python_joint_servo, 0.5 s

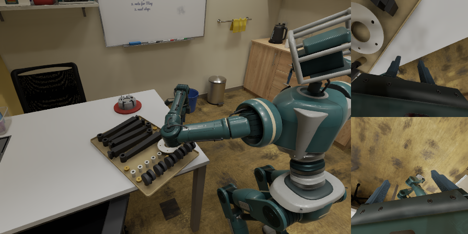R joints 112 80 -89 110 -79 110 -104, 368 -401 232, 1 0 -100, -70 -72 0, 110. L joints 56 61 -50 102 76 -102 87, 447 342 76, 0 0 -100, 80 -60 0, 46. Torso joints 252. Base. Camera -395 699 733, 78 -29 -56, -36 -93 -1
right.servo_j([1.948, 1.400, -1.548, 1.915, -1.374, 1.913, -1.821])
right.gripper.move(0.110)
left.servo_j([0.978, 1.064, -0.875, 1.788, 1.334, -1.782, 1.526])
left.gripper.move(0.046)
torso.move(0.252)
base.move(0.000, 0.000, 0.000)

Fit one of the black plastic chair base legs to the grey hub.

right.servo_j([1.949, 1.401, -1.547, 1.918, -1.374, 1.912, -1.819])
base.move(0.028, -0.020, 0.065)
